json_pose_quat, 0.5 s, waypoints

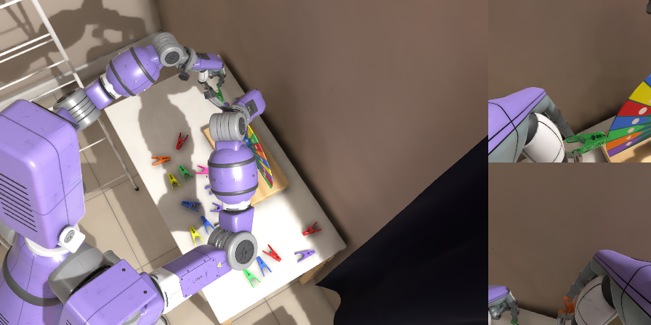R 650 11 308, 16 53 -83, 96 -28 0, 8, tips 15 31 124, 15 63 125, 7 45 63, -10 43 56. L 690 148 178, -7 -22 -97, -96 28 0, 9, tips 15 -30 124, 15 -63 125, 7 -45 63, -10 -43 56. Base. Camera 163 -423 1462, 29 24 -93, 68 -73 3
{"right": {"position": [0.650, 0.011, 0.308], "rotation": [0.174, -0.766, -0.573, -0.233], "gripper": 0.008, "thumb": [0.015, 0.031, 0.124], "index": [0.015, 0.063, 0.125], "middle": [0.007, 0.045, 0.063], "ring": [-0.010, 0.043, 0.056]}, "left": {"position": [0.690, 0.148, 0.178], "rotation": [0.095, 0.596, -0.794, 0.070], "gripper": 0.009, "thumb": [0.015, -0.030, 0.124], "index": [0.015, -0.063, 0.125], "middle": [0.007, -0.045, 0.063], "ring": [-0.010, -0.043, 0.056]}, "base": [0.000, 0.000, 0.000]}

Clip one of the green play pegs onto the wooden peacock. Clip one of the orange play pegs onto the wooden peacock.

{"right": {"gripper": 0.000, "thumb": [0.016, 0.045, 0.119], "index": [0.017, 0.050, 0.120], "middle": [0.006, 0.045, 0.063]}, "left": {"position": [0.688, 0.141, 0.176], "rotation": [0.096, 0.596, -0.794, 0.071], "gripper": 0.000, "thumb": [0.016, -0.043, 0.120], "index": [0.017, -0.050, 0.121]}}
